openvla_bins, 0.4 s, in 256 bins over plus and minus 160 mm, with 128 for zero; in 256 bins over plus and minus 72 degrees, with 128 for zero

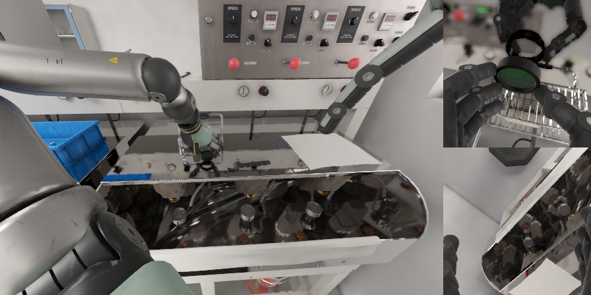R 186 -13 140, 0 85 53, -75 -35 56, 126, tips 0 -75 145, 23 74 147, 0 74 147, -23 74 147. L -57 11 559, 17 47 86, -98 15 12, 34, tips 0 27 145, 23 -30 147, 0 -24 146, -23 -22 146. Camera 349, 0 -84 -54

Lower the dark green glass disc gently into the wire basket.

128 128 128 128 128 128 255 128 128 128 128 128 128 128 128 128 128 128 128 126 98 120 131 125 129 39 128 128 128 128 128 128 128 127 127 128 128 128
